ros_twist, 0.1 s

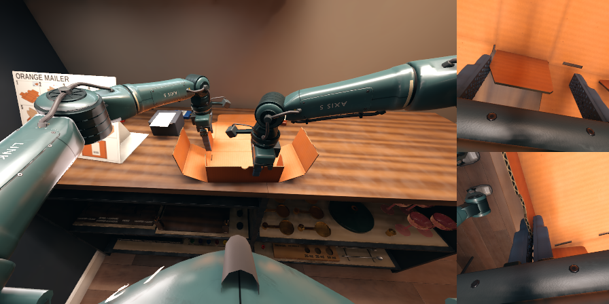R 437 -65 961, 4 4 -100, 100 1 4, 4. L 609 105 949, 2 -10 -99, -100 -6 -1, 101. Base. Head 3 42. Camera 113 4 1328, 74 4 -67, 5 -100 0

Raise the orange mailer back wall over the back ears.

right_twist: {linear: {x: 0.000, y: 0.000, z: 0.000}, angular: {x: 0.00, y: 0.00, z: 0.00}}
right_gripper: {position: 0.005}
left_twist: {linear: {x: -0.037, y: 0.004, z: 0.041}, angular: {x: 0.00, y: 0.02, z: 0.05}}
left_gripper: {position: 0.100}
cmd_vel: {linear: {x: 0.000, y: 0.000}, angular: {z: 0.00}}
head: {pan: 0.00, tilt: 0.00}
